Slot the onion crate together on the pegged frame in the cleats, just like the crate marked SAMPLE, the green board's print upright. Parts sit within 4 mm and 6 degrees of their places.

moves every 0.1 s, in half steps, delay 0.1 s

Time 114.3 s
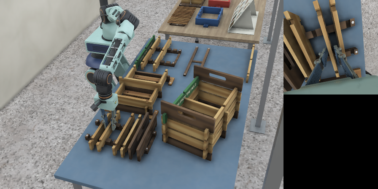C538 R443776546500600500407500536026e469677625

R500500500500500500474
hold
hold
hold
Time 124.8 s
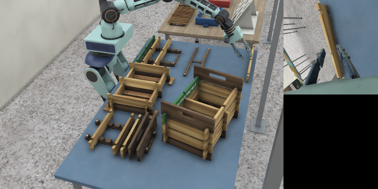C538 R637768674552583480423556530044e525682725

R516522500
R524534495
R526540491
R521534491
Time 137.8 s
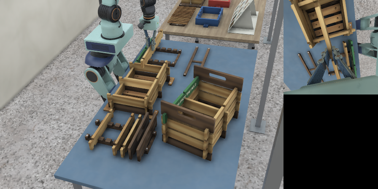C538 R495737663500600501407500536011e461615726

R422500426
R419502431
R422502435
R432504441e500500459
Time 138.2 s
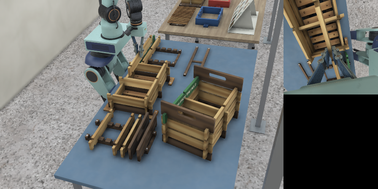C538 R478737647501600501407500536011e456612713

R446510449e538508473
R451514452e560516474
R446516444e573524461
R436522434e568528437
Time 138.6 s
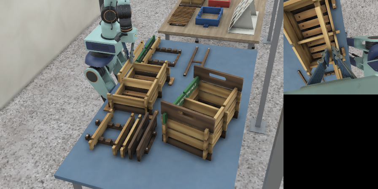C538 R466740636500600501407500536011e461614705

R440538439499500502500e544528422
R453552453
R472542473
R490516490
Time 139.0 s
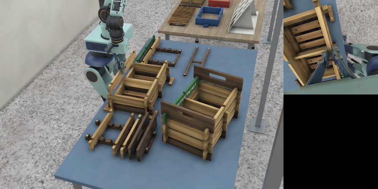C538 R454749624500600501407500536011e472620689

R498500499
hold
hold
R500500500
R499502497
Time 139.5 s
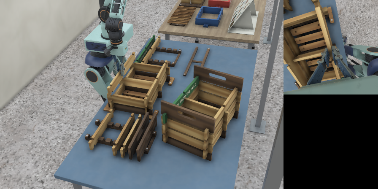C538 R454750624500600500407500536011e473621686

R499510497
R499518497
R500522500
R500520500
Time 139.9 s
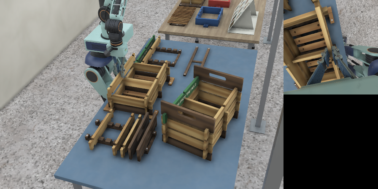C538 R454752623500600501407500536011e474623684

R500518500498500499500
R499516502
R499512502
hold
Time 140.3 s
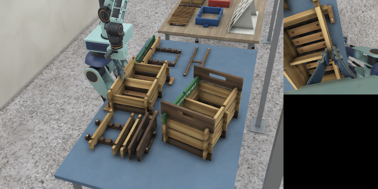C538 R454757623501600500407501536011e474624682

hold
R500502500500500500515
hold
hold
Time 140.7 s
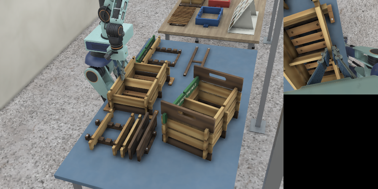C538 R454757623501600500407501536012e474624681

hold
R500494500
R500476500
R498454495
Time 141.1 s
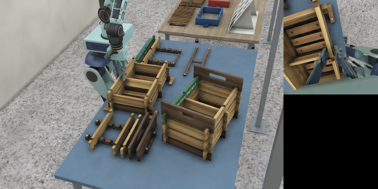C538 R454757623501600500407501536026e474624681

R493442475
R486444451
R480466425
R474486407
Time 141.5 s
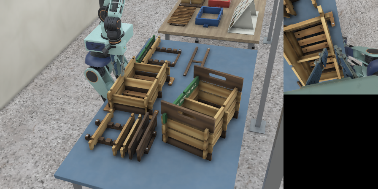C538 R452746618501600500407501536026e472622685

R472498399
R471502401499500502500e511548419
R472504399e506552421
R474508400e495554424
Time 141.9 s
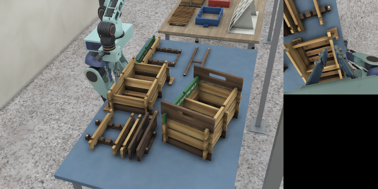C538 R446744597500600501407500536026e474631668

R471512401e485556425
R473520402e480560426
R475530406497500501500e476564429
R476538408e470570430
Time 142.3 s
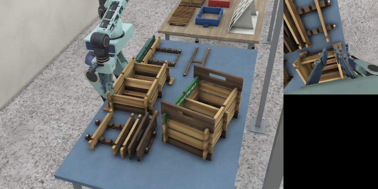C538 R441747575500600501407500536026e471644650

R475546410e465576432
R477550414
R482554430
R487552449
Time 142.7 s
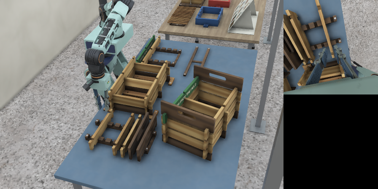C538 R435757556500600502407500536026e463662634

R494532474
hold
hold
hold
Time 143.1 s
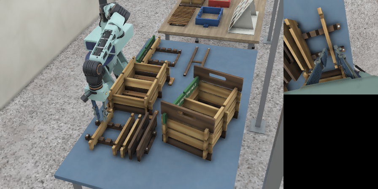C538 R433764549500600501407500536026e459670629

R501530498499500502500
R499556497
R499558497
R499540497
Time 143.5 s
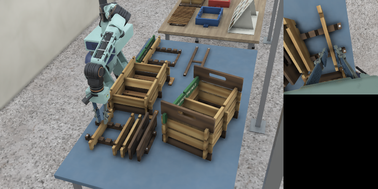C538 R434770549500600500407500536026e459673628

R501520498
R502508501
hold
hold
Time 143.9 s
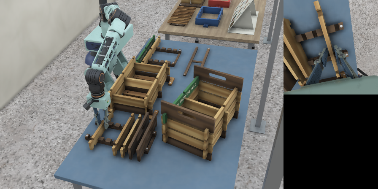C538 R433776549500600500407500536026e459676627

R500500500500500500474
hold
hold
hold
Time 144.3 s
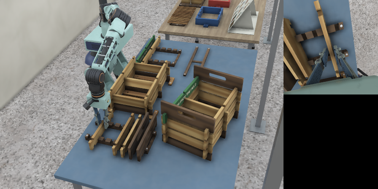C538 R434776549500600500407500536019e459675627

hold
hold
R500496500
R500476500
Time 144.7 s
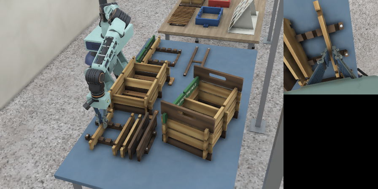C538 R434776549500600500407500536011e459675627

R502448501498498499500
R507422508500490500500
R511406518502482501500e515446527
R517398523502474501500e518440533
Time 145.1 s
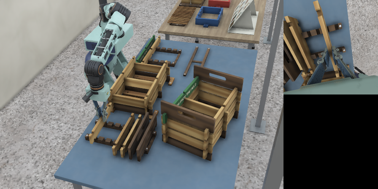C538 R435763550500600499405500531011e460669630

R521398528502468501500
R521400528502466501500
R523408529502464501500
R523434529502464501500
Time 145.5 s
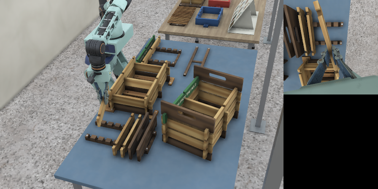C538 R439741556500600499400500507011e463655638

R523462529503464499500
R523484529501464498500
R523492529500464500500
R524496530502464501500
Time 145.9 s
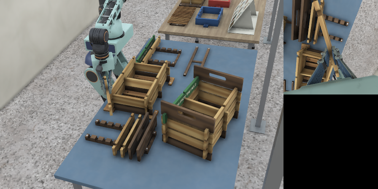C538 R444733562500600499402500479011e464645645

R525498528502464501500e513480526
R523500529502464501500e513480526
R523498529500464500500
R523498529500464500500
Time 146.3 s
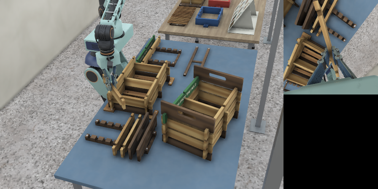C538 R449733568500600500412500453011e467640651

R524498527502464501500
R524500530502464501500
R524502530500464500500
R523504529500464500500
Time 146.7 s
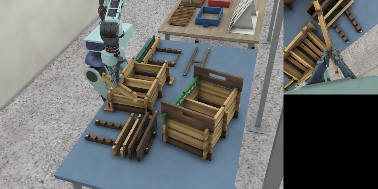C538 R455733575500600500429499430011e467635657

R524508527502464501500
R525514528503464499500
R523520529500464500500
R518536524500470500500
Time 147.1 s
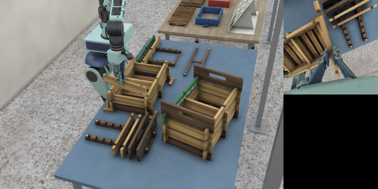C538 R460735581500600500451500413011e467631662

R515548518500476500500
R508534509500486500500
hold
hold
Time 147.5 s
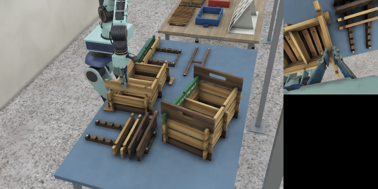C538 R462743585500600499465499406011e467631663

hold
R500502500502500497500
R498504499
R498514499502500497500
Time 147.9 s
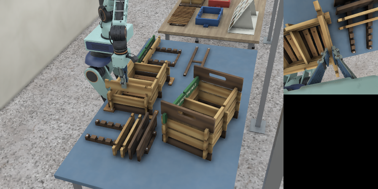C538 R462743585501600500465501406011e467631662

R500522500
R500522500
R500520500e513510493
R500518500e512510495
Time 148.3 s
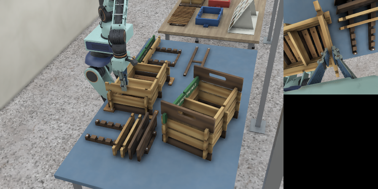C538 R462747585502600501465502407011e466632660

R502518501499500502500e506508494
R500510500
R500502500
hold
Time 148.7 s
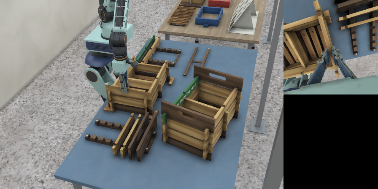C538 R462750585502600501464501407011e468634659

hold
R500500500500500500515
hold
hold
hold
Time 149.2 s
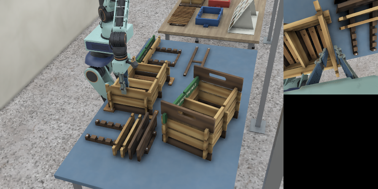C538 R462750585502600500464501407026e468634659

R500488500
R500466500
R509448505500506500500
R524444514500516500500
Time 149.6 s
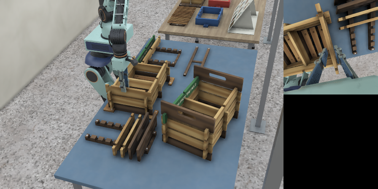C538 R462745585502600500464501407026e468632661

R538458522500524500500
R547480527501532498500
R551494529501534498500
R552498529500534500500
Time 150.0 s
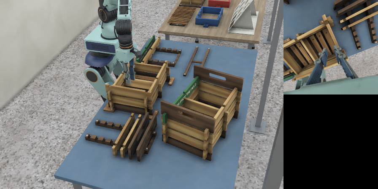C538 R471737590502600500446501416026e469628668

R553500532500536500500
R552500529500536500500
R551500529502534501500
R554500530502534501500
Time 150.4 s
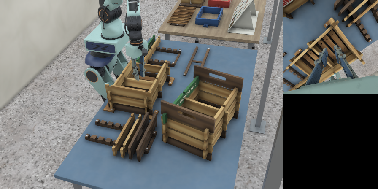C538 R483737596501600499425501433026e474627674

R554500530501534498500
R551498531501534498500e527502529
R550498530500536500500e527504529
R552500529500534500500e524504527
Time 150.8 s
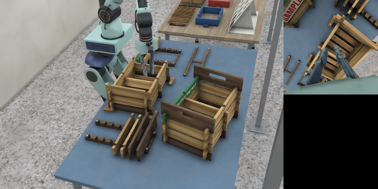C538 R494737603501600500410501456026e480627681

R552500529500534500500
R552500529500536500500
R552500529501534498500
R551498529501534498500
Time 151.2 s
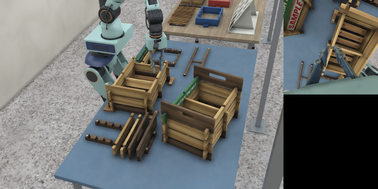C538 R506737610500600499402500481026e485628687

R552500529500534500500
R554502530500534500500
R552504529501534498500
R551508529501534498500
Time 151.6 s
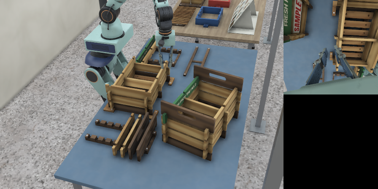C538 R517737617500600499400500507026e490630692

R552514529500536500500
R554516530500536500500
R540512523501526498500
R517506510501512498500
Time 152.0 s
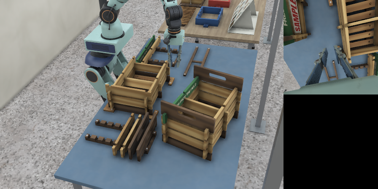C538 R529740623500600500406500533026e497634697

hold
R500500500
hold
hold
B499497500
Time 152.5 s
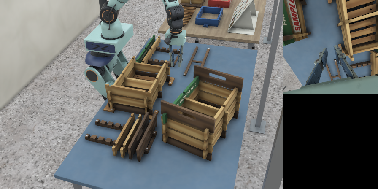C538 R530740624500600500407500536026e498635698

B498494500
B497491500
B496488500
B495484500
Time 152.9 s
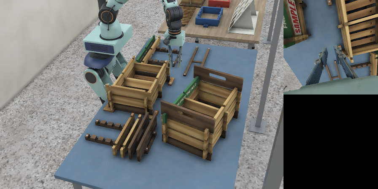C538 R528740622500600500407500536026e496635696

B495481500
B494479500
B493477500
B492475500
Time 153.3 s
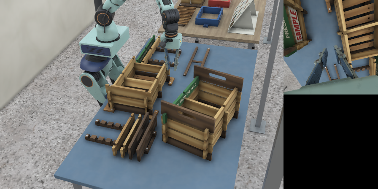C538 R522740614500600500407500536026e491635690

B492472500
B491469499
B490468499
B490467500
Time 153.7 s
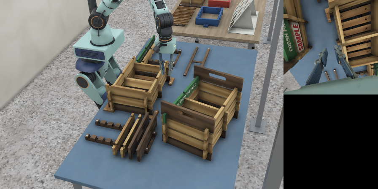C538 R514740604500600500407500536026e483635679

B489465500
B489464500
B489462500
B489462500
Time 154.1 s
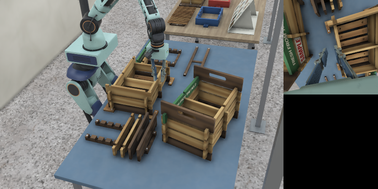C538 R504740591500600500407500536026e473635667

R500500500 B488462500
B488461500
B488461500
B488461500
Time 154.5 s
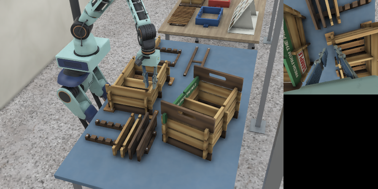C538 R493740577500600500407500536026e462634653

B489462499
B489463499
B489464500
B489465500
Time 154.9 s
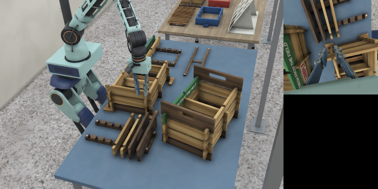C538 R482740563500600500407500536026e451634639

B490467500
B491469500
B491470500
B492472500
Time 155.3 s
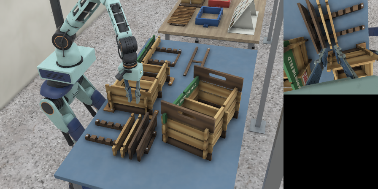C538 R473740551500600500407500536026e442634627

B492475500
B493477500
B494480500
B495483500
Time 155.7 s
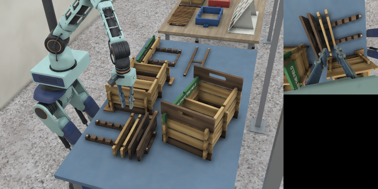C538 R466740542500600500407500536026e435634617

B496486500
B497488500
B497491500
B498495500
